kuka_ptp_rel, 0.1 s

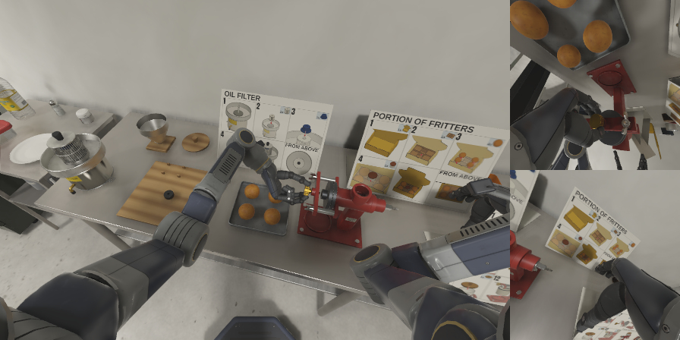R joints 22 36 39 116 -1 -114 -37, 358 -477 1070, 0 0 -100, 91 -42 0, 96, tips 15 -12 123, 21 106 124, 4 106 125, -13 107 122, -28 104 102. L joints -16 51 -9 39 64 -99 115, 486 -150 988, -25 -97 0, 44 -11 89, 22, tips 15 -28 124, 24 -64 125, 7 -66 126, -10 -40 66, -21 -39 59. Torso joints 669. Base. Head 0 50. Camera 112 -2 1526, 64 0 -77, 0 -100 0

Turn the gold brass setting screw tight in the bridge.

L: PTP_REL {A1 0.02, A2 0.01, A3 0.00, A4 -0.05, A5 0.01, A6 0.00, A7 -0.04}
L: GRIP(4.9)
L: SET_thumb({thumb_x 0.8, thumb_y -4.7, thumb_z -2.4})
L: SET_index({index_x 0.0, index_y 2.8, index_z -1.1})
L: SET_middle({middle_x 0.0, middle_y 2.7, middle_z -1.2})
